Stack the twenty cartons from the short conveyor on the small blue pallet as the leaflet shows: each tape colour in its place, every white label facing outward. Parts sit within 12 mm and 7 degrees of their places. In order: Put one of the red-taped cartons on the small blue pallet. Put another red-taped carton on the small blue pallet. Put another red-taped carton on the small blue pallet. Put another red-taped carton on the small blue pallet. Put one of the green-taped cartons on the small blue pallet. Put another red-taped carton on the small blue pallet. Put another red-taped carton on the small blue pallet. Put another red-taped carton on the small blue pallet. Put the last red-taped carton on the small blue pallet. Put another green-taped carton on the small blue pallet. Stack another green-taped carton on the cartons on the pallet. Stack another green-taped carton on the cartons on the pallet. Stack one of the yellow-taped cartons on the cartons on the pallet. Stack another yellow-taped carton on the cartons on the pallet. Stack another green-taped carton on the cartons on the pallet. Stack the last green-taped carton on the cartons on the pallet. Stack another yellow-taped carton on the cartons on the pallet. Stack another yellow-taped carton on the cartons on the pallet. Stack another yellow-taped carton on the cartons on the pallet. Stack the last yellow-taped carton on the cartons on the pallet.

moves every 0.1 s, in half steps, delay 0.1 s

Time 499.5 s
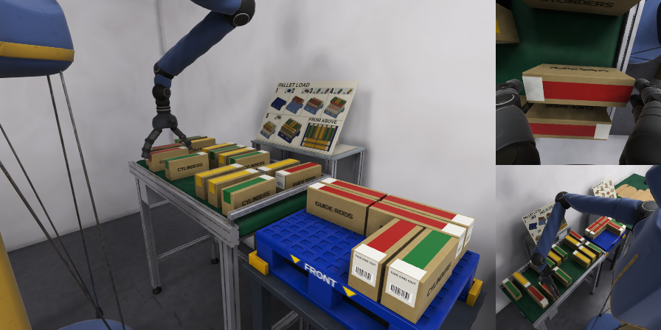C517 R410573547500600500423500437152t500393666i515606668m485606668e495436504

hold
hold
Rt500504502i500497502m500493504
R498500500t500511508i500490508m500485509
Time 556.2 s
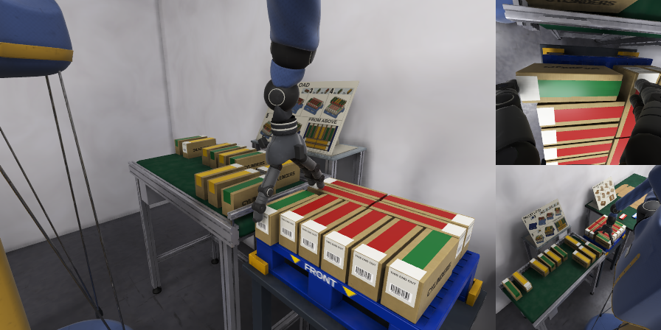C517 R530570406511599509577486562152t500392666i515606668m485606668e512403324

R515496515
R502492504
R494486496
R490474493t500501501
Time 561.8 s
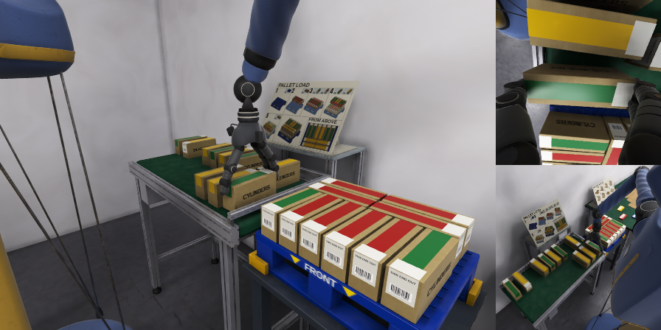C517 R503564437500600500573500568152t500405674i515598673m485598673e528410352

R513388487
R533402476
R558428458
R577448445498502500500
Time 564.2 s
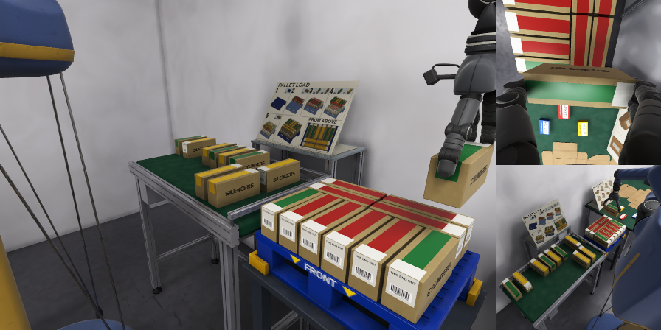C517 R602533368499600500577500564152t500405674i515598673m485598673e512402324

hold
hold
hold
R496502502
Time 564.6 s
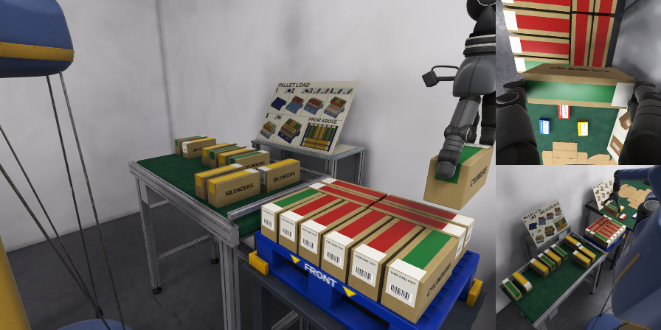C517 R602534368500600500577500564152t500404673i515597673m485597673e512402324

R496510500
R496526500
R496538498
R496550500
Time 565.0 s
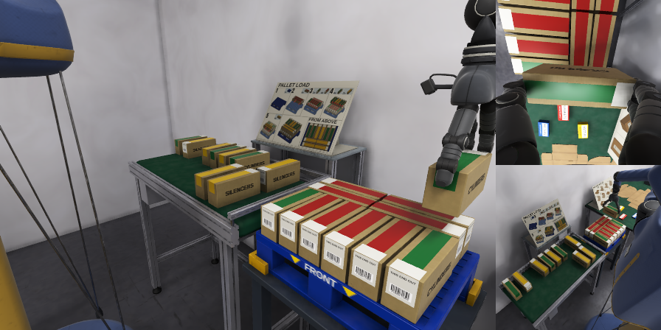C517 R602540368500600500577500564152t500404673i515597673m485597673e513403326

R496552500
R496546500500498498500
R496534498
R494522500
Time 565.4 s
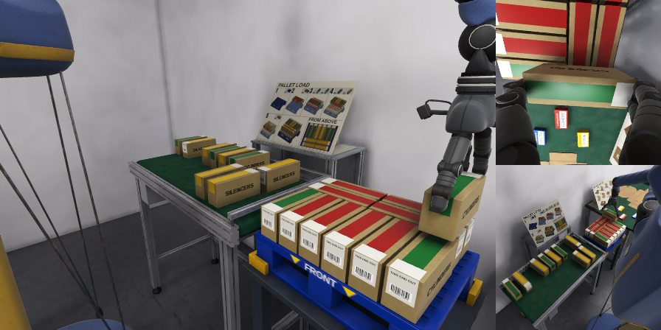C517 R602551368500600500576500565152t500404673i515597673m485597673e516404331

R494512500
R496504498
R496500498
hold
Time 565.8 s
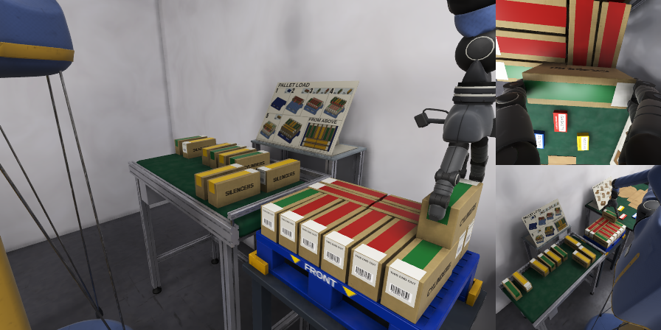C517 R602553368500600499576501565152t500404673i515597673m485597673e517405332

hold
Rt500521507i500480507m500483506
R498498498t500507503i500494503m500494503
Rt500499500i500501500m500501500
R498496498t500499499i500502498m500502498
Rt500499499i500503498m500503498
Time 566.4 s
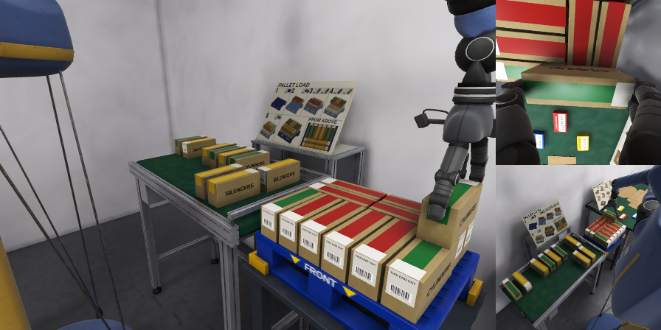C517 R602553368500600500576500565152t500400672i515599672m485599672e517405332

R498492500t500498498i500503497m500503497
R496484500t500493496i500506496m500507496
R496476500t500492495i500506496m500507496e500506502
R496462500i500503498m500503498e498504496
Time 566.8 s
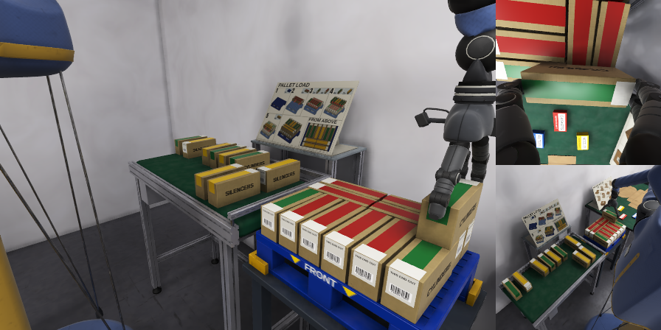C517 R602552368500600500576500565152t500396669i515604669m485604669e516405330

R494448504t500498499i500501500e496498492
R485440515500494502500m500499501e496496492
R474440530500490502500
R459454555500482500500
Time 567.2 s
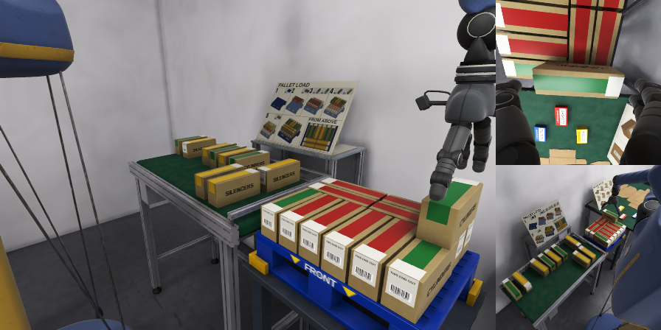C517 R601541370500600500574500567152t500392666i515606668m485606668e513403325

R446472573500474500500
R432488594500466502500
R424500607500462502500e515508519
R419506613500462502500
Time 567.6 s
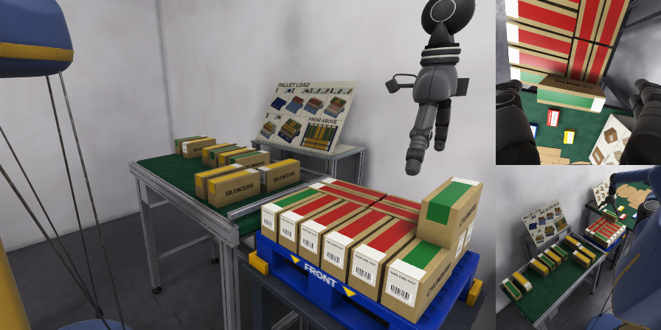C517 R589537387501600500559500581152t500392667i515606668m485606668e512402325

R417508613500460502500
R417506611500460502500
R417506613500460500500
R421504611502462500500
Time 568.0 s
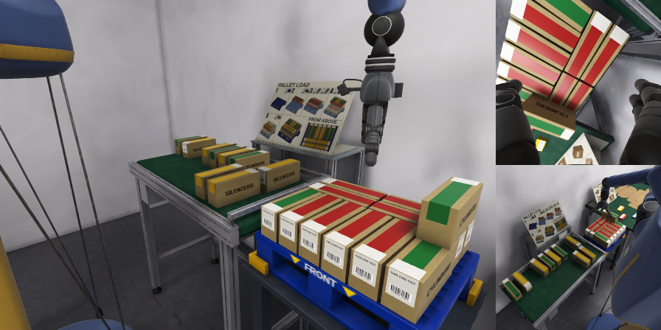C517 R572539410500600499533500594152t500392667i515606668m485606668e517403332

R418504609502462502500
R419504611500460502500
R417506613500460502500
R417506611500460502500
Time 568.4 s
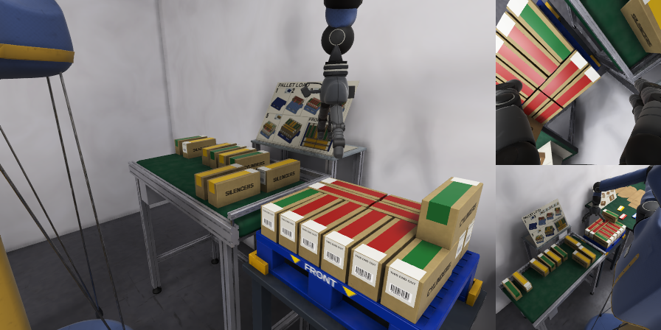C517 R555540434501600500505500600152t500392667i515606668m485606668e524406345

R418504609502460500500
R421504611502460500500
R419506611500462500500e538520598
R417506611500462500500e534518604
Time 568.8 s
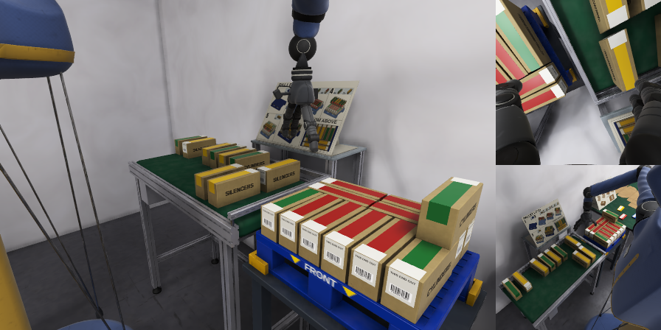C517 R538542457500600500476500597152t500392667i515606668m485606668e532410363

R419504611500460500500e531516608
R418504609500460500500e527516611
R419502611500460500500
R419504611500462500500
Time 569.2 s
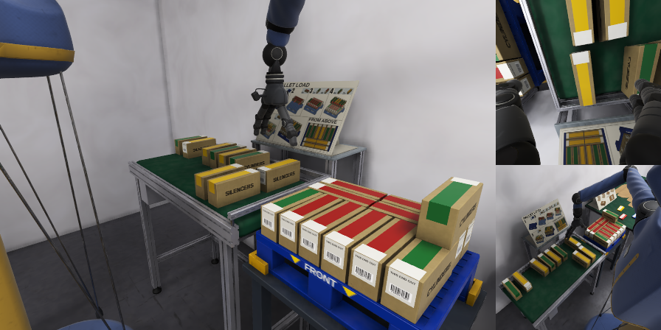C517 R521544480501600500449501586152t500392667i515606668m485606668e537413387

R417506611500460502500
R418506609502460502500
R419504611502460500500e497518624
R418504609500462500500e490516633
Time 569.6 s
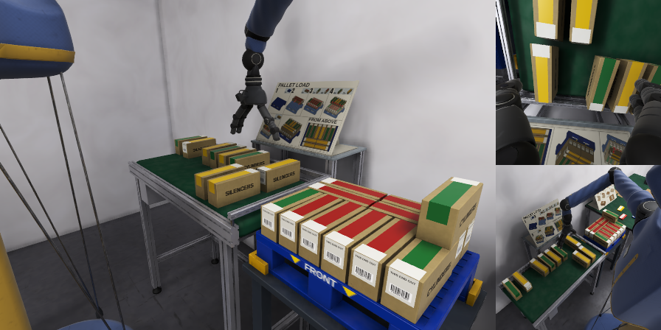C517 R504546504500600500426500568152t500392667i515606668m485606668e538418415

R419504611500462500500e484512633
R418506609502462500500
R419504611502460500500
R418504609502460500500
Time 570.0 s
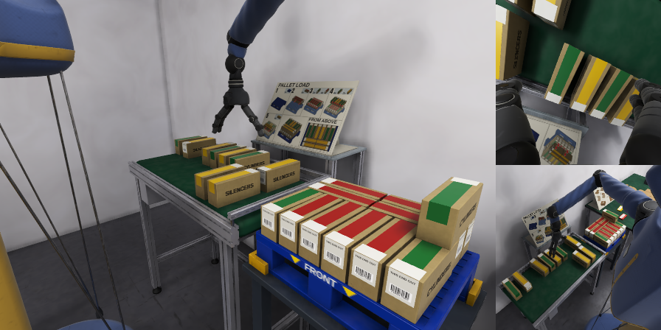C517 R487548528500600500410500544152t500392667i515606668m485606668e533421444

R418506609500462500500e458508627
R418506609500462498500
R419504611502460498500
R419502611502460500500
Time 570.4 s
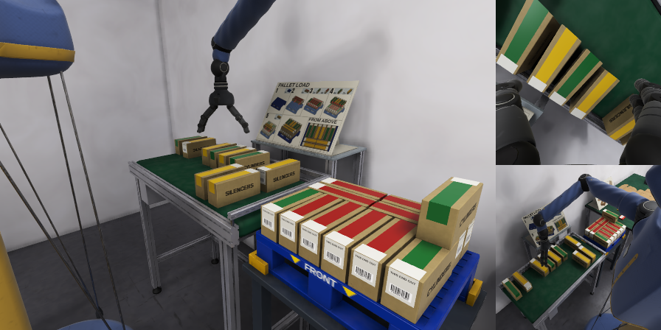C517 R470550551500600499401500516152t500392667i515606668m485606668e522423471

R418504609502460500500e434508610
R420504609502462500500e427506611
R419504611502462500500e419502611
R417504611502460500500
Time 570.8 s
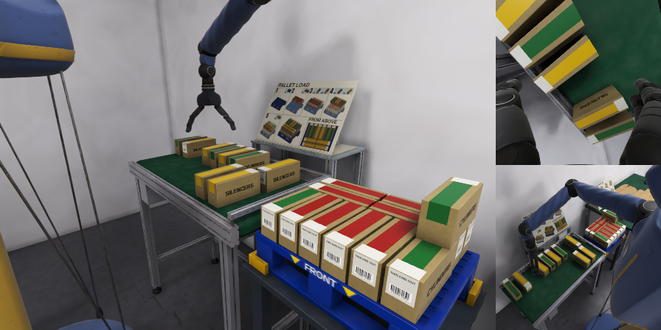C517 R453552575500600499401499487152t500392667i515606668m485606668e506424495

R418504609502460498500
R418504609502462498500
R420504609502462498500
R426508599502464500500
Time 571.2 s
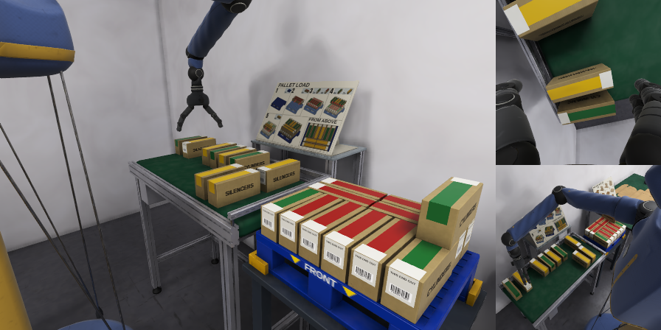C517 R436553598500600499409499459152t500392667i515606668m485606668e484424516

R435510586502468500500e400506572
R452512565504476498500
R463510548504484498500
R479512525502492500500
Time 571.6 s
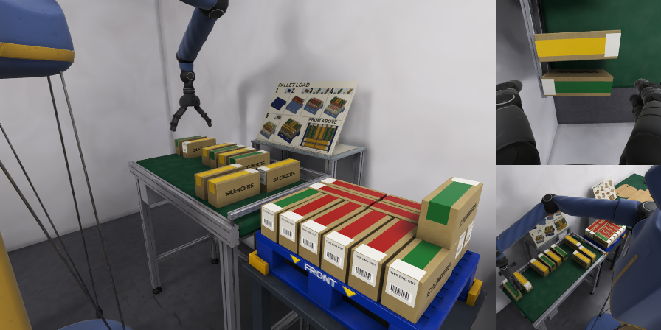C517 R424556615500600499420500440152t500392667i515606668m485606668e467425527

R492510508
R498506500
hold
hold
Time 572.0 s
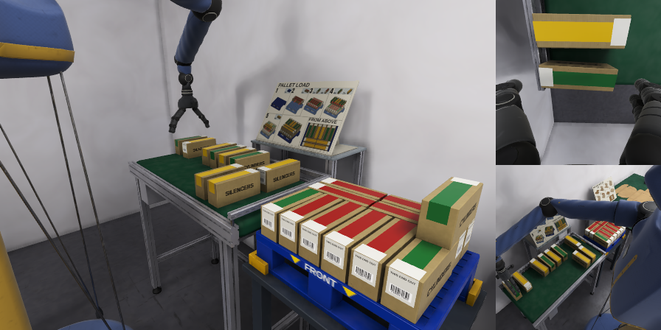C517 R422558618500600500421500439152t500392667i515606668m485606668e465427528

hold
R498506500
R498516500
R498532498500498500500
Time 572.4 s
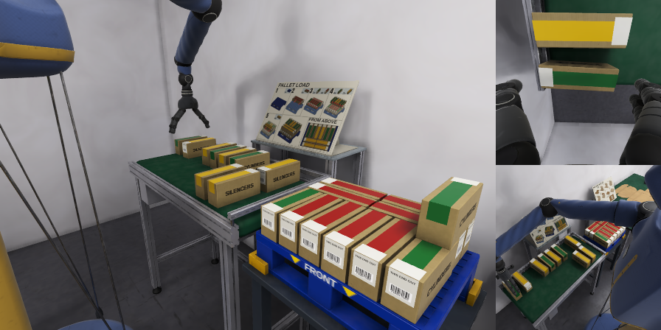C517 R422560618500600500421500439152t500392667i515606668m485606668e464428529

R498542500
R498548500
R498544498
R498534498502500498500
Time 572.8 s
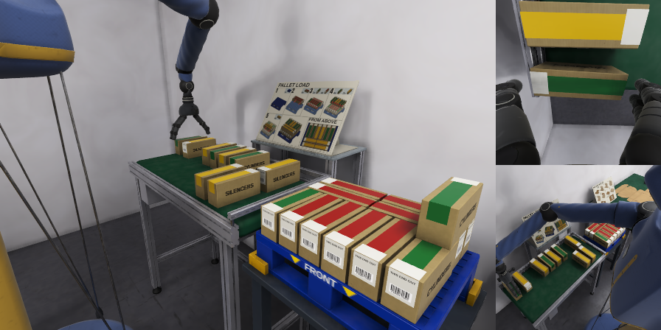C517 R422570618500600499421499438152t500392667i515606668m485606668e461434529

R498522498
R498508498
hold
hold
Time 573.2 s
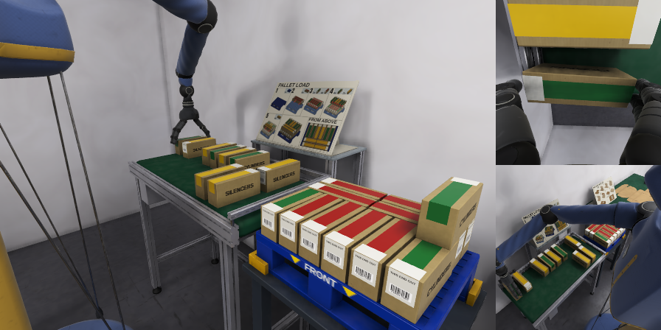C517 R422573618500600500422500438152t500392667i515606668m485606668e460436529

hold
R498498500t500509507i500492506m500492506
Rt500513509i500488508m500489508
Rt500514509i500488508m500488508
R498498498t500512505i500498501m500498501
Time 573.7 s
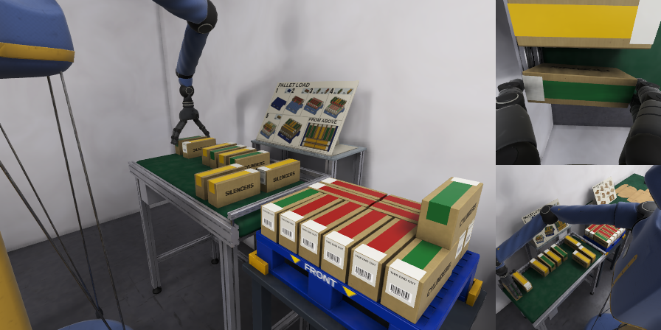C517 R422573618500600500422500438152t500399672i515601672m485602672e460436529

Rt500514506i500490504m500490504
Rt500526509i500480507m500480507
Rt500534510i500471510m500470510
Rt500534510
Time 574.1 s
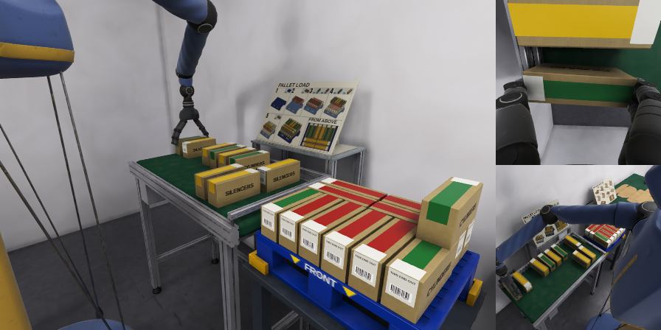C517 R422573618500600500422500438152t500404674i515598673m485598673e460436529

R498498498
R498492498
R498484498i500474509
R498462498
R498438498
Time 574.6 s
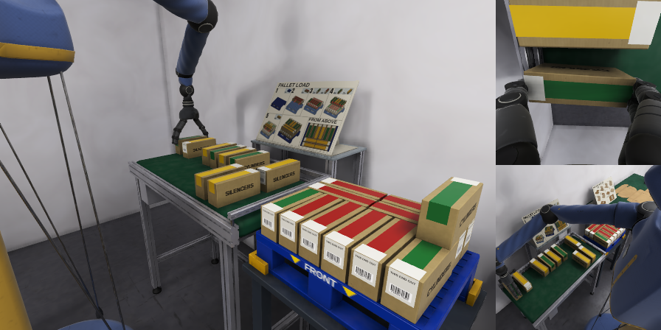C517 R422571618500600500421500438152t500405674i515598673m485598673e462434529

R498410498e518448501
R500396494e524438497
R509390483e535436490
R518400467e549444477
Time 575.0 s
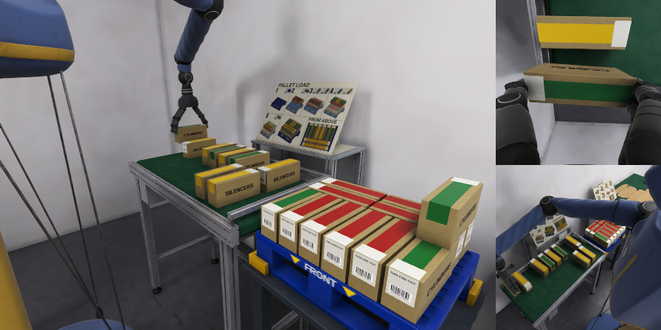C517 R423551616501600501422501438152t500405674i515598673m485598673e469422527

R533420446e562456466
R548440427e575464451
R563464408e586474437
R570480396
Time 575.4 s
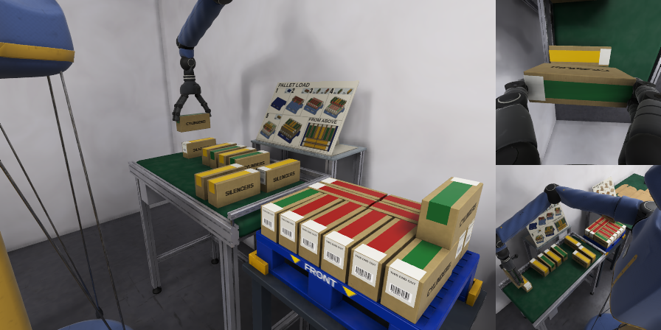C517 R433538603501600501422502438152t500405674i515598673m485598673e486412516

R575488387
R575490387
R575492385e584492405
R575492385e578490403
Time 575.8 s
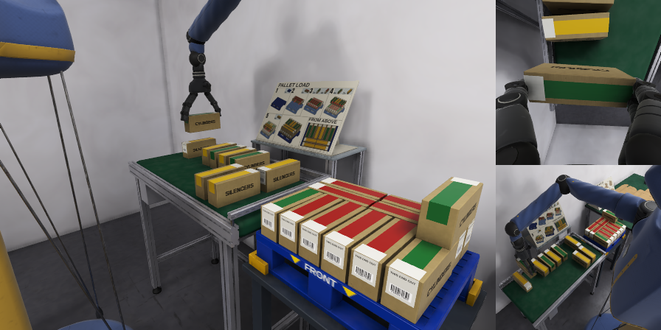C517 R450537579501600501422501438152t500405674i515598673m485598673e507410496

R575490385e574490397
R577488385e572490390
R577488385e565492388
R577492385498498502500t500530509i500473509m500473509e561496380
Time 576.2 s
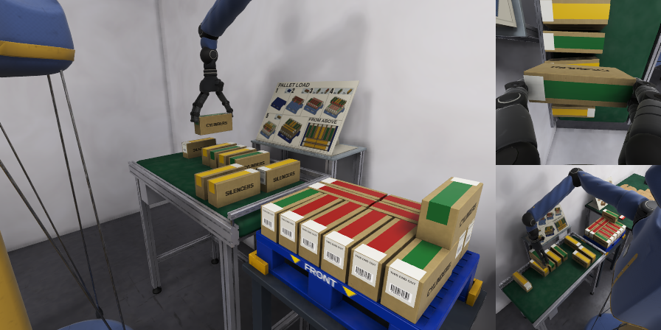C517 R467536555501600501422501438152t500405674i515598673m485598673e522407472

R575488387e555496376
R575488389498500500500e547490379
R575492385e541492375
R575488387
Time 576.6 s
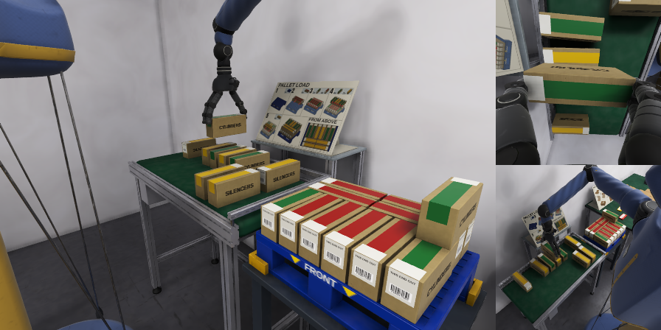C517 R483534532500600501422501437152t500405674i515598673m485598673e533406446

R575486387498500500500
R575490385
R575490387e514500365
R575488387e508496365
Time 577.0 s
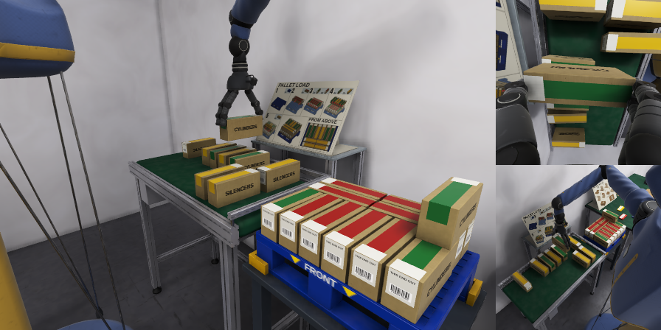C517 R501533508500600501422500437152t500405674i515598673m485597673e538405416

R573488389e500498364
R575488387e492504360
R577488387e486506363
R575488389e478506369
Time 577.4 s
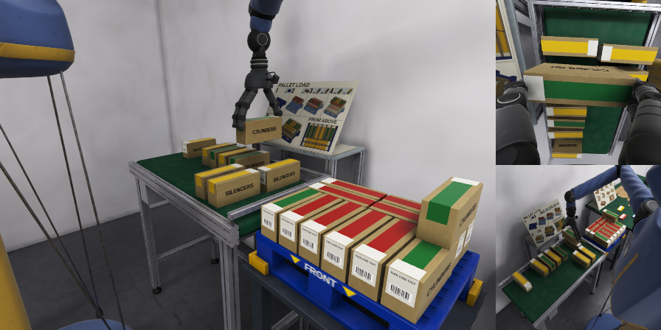C517 R517531485500600501422500437152t500405674i515598673m485597673e537405386

R575490387498498498500
R575490387
R575490387
R575488387
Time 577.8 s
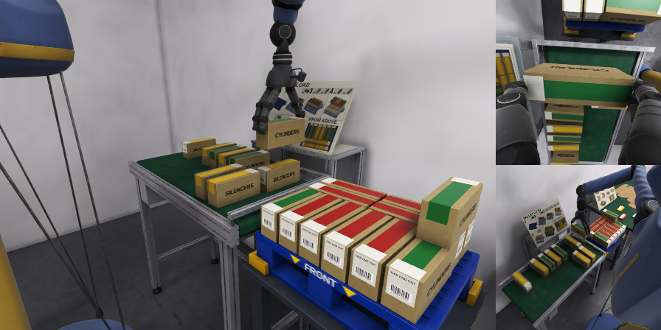C517 R534530461500600500423500436152t500405674i515598673m485597673e531407360

R575488387500500500500
R575488387e454514407
R573488389e457516418
R575488389e458514426
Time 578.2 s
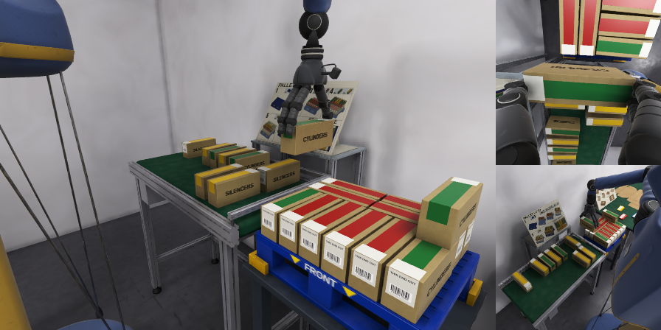C517 R551528438499600501423500436152t500405674i515597673m485597673e521410339

R573488387e462508438
R575488387e465506446
R573488389e467502452
R575488389e474502464
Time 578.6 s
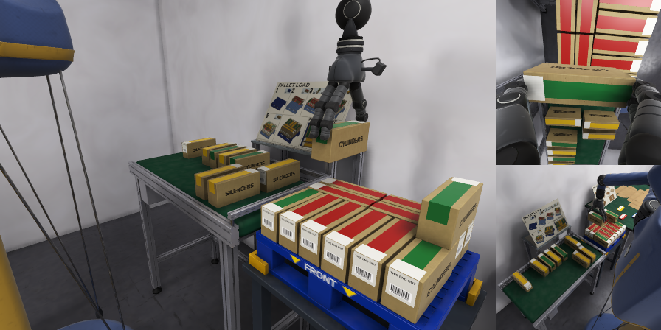C517 R568527414499600501423500436152t500405674i515597673m485597673e513411325

R575488387e476504469
R572488394t500529509i500473509m500473509e485498479
R564494402e493498488
R555498417
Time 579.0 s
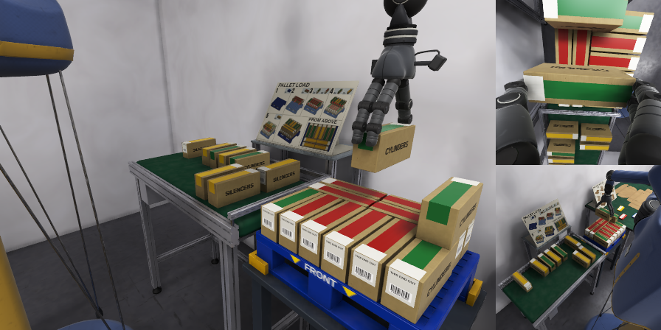C517 R584526391499600501423500436152t500404674i515597673m485597673e508412319

R542500439
R529502456e511472511
R515502477e515472515
R504502492e511480513
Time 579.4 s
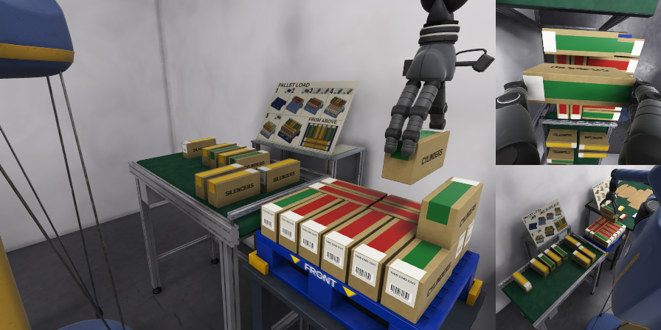C517 R591528381499600501423500436152t500404674i515597673m485597673e508407319

R498502500e511486513
hold
hold
hold
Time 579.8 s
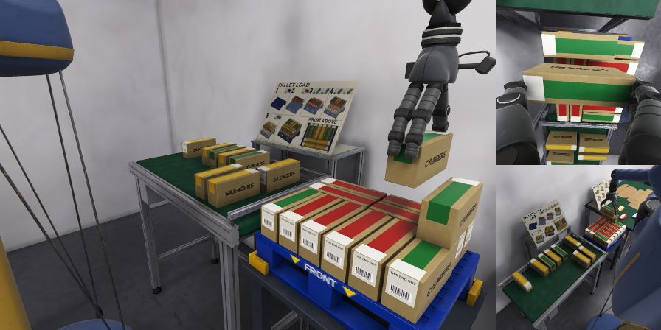C517 R591529381500600500423500436152t500404674i515597673m485597673e508406320

hold
R496504500500498500500
R498516500
R498536500
R498552500
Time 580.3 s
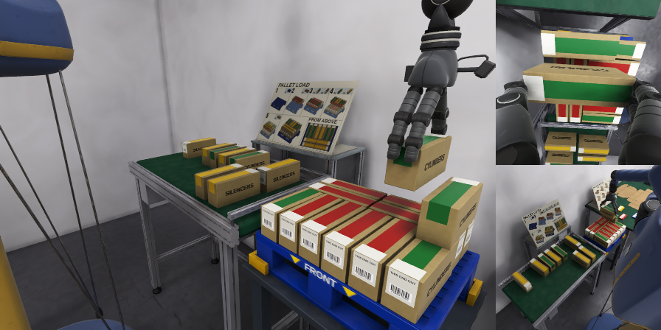C517 R591532381500600500424500435152t500404674i515597673m485597673e510406321

R500562498500500498500
R502562496
R502554494e522508531
R502540494e522510527
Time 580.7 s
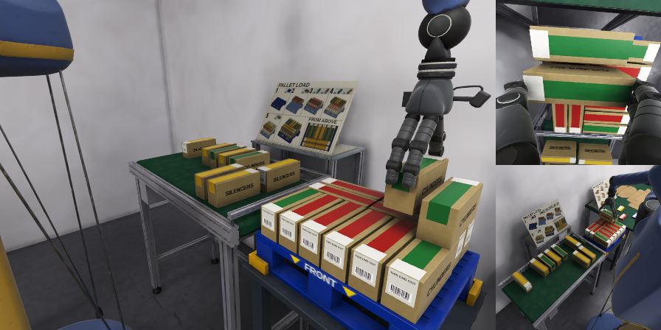C517 R592546381500600500424500435152t500404674i515597673m485597673e514406326

R502526494e515510521
R498514494
R498506498
R496500498
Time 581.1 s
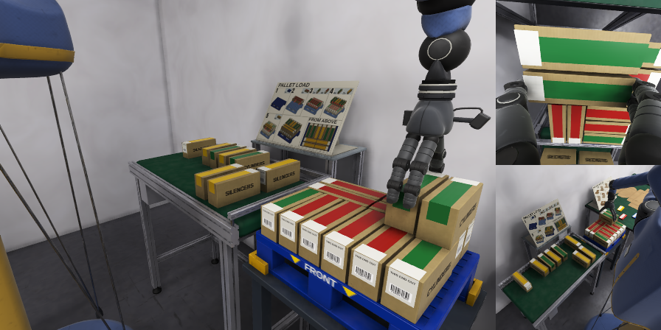C517 R593553380500600500424500435152t500404674i515597673m485597673e515407328

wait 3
Rt500514506i500487506m500487506
Rt500499500i500500501m500500501
Rt500499499i500501499m500501499
R496496498t500498498i500502498m500502498
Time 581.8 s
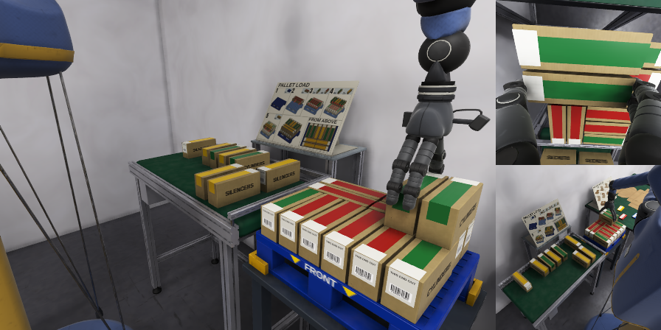C517 R593553380500600500424500435152t500401673i515599673m485599673e515407328

Rt500498498i500502497m500502497
R496490498t500493495i500506495m500506495
R496482500t500492495i500508495m500508495
R496472500i500505497m500505497
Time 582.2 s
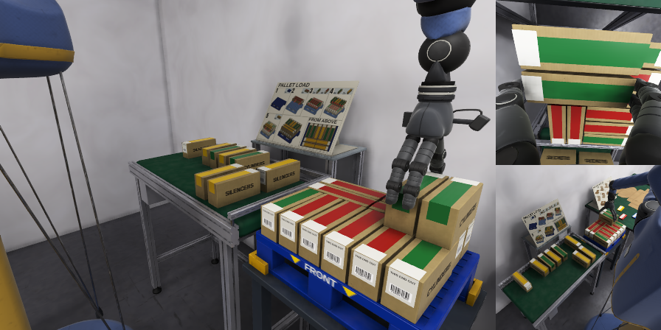C517 R593552380500600500424500435152t500396669i515603669m485603669e514407327

R494452500t500498499i500501500m500501500
R492436502i500499501m500499501
R477434515e487502483
R456446531
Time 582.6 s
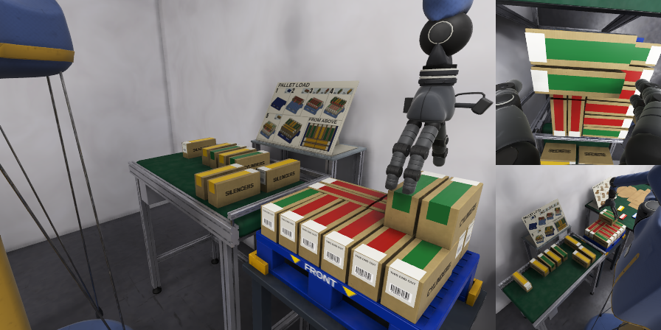C517 R592542380501600500424501435152t500392667i515606668m485606668e511406322

R429466552
R406488566e494502492
R395500578e502506500
R389506583e504506506
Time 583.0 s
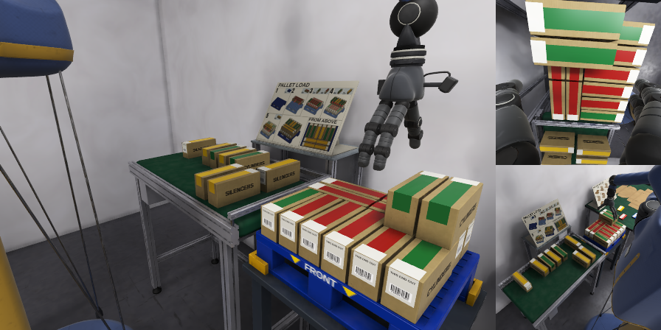C517 R576536392501600500424501436152t500393667i515606668m485606668e508406318

R389512583e511504513
R391514581e520504525
R389520581e524504531
R391522583e528504536
